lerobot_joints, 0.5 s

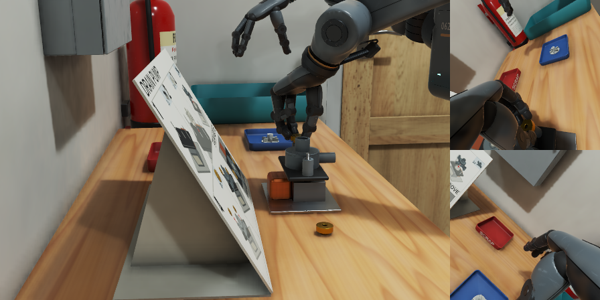R joints 80 87 -55 111 -97 77 -134, 530 -190 233, 0 0 -100, 100 0 0, 96, tips 17 -13 122, 29 106 123, 6 107 125, -18 107 121. L joints 115 78 -116 116 124 -33 -21, 551 147 110, 0 0 -100, -49 87 0, 17, tips 16 -29 123, 25 -62 124, 6 -63 124, -14 -42 56. Torso joints 514. Camera 859 1059 341, -18 -95 -27, -98 19 -2
{"right_j1.pos": 80.1, "right_j2.pos": 86.8, "right_j3.pos": -55.0, "right_j4.pos": 111.4, "right_j5.pos": -97.0, "right_j6.pos": 77.3, "right_j7.pos": -133.7, "right_grip.pos": 100, "right_thumb_x.pos": 16.9, "right_thumb_y.pos": -12.7, "right_thumb_z.pos": 121.9, "right_index_x.pos": 29.1, "right_index_y.pos": 106.0, "right_index_z.pos": 123.5, "right_middle_x.pos": 5.6, "right_middle_y.pos": 107.0, "right_middle_z.pos": 124.6, "right_ring_x.pos": -18.0, "right_ring_y.pos": 106.8, "right_ring_z.pos": 121.1, "left_j1.pos": 115.2, "left_j2.pos": 78.4, "left_j3.pos": -115.8, "left_j4.pos": 116.4, "left_j5.pos": 123.8, "left_j6.pos": -32.6, "left_j7.pos": -20.6, "left_grip.pos": 18, "left_thumb_x.pos": 16.5, "left_thumb_y.pos": -29.0, "left_thumb_z.pos": 123.1, "left_index_x.pos": 24.9, "left_index_y.pos": -62.4, "left_index_z.pos": 124.1, "left_middle_x.pos": 5.6, "left_middle_y.pos": -62.9, "left_middle_z.pos": 123.8, "left_ring_x.pos": -13.5, "left_ring_y.pos": -42.2, "left_ring_z.pos": 56.4, "t1.pos": 514.3}

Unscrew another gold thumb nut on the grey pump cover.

{"right_j1.pos": 80.0, "right_j2.pos": 86.7, "right_j3.pos": -55.0, "right_j4.pos": 111.3, "right_j5.pos": -97.1, "right_j6.pos": 77.2, "right_j7.pos": -133.7, "right_grip.pos": 100, "right_thumb_x.pos": 16.8, "right_thumb_y.pos": -12.7, "right_thumb_z.pos": 121.9, "right_index_x.pos": 29.1, "right_index_y.pos": 105.9, "right_index_z.pos": 123.5, "right_middle_x.pos": 5.6, "right_middle_y.pos": 107.0, "right_middle_z.pos": 124.6, "right_ring_x.pos": -18.0, "right_ring_y.pos": 106.8, "right_ring_z.pos": 121.1, "left_j1.pos": 126.5, "left_j2.pos": 76.9, "left_j3.pos": -134.7, "left_j4.pos": 127.5, "left_j5.pos": 70.9, "left_j6.pos": -24.9, "left_j7.pos": 53.1, "left_grip.pos": 3, "left_thumb_x.pos": 18.9, "left_thumb_y.pos": -46.5, "left_thumb_z.pos": 117.6, "left_index_x.pos": 24.9, "left_index_y.pos": -56.8, "left_index_z.pos": 122.0, "left_middle_x.pos": 5.6, "left_middle_y.pos": -56.9, "left_middle_z.pos": 121.4, "left_ring_x.pos": -13.5, "left_ring_y.pos": -43.2, "left_ring_z.pos": 56.4, "t1.pos": 515.2}
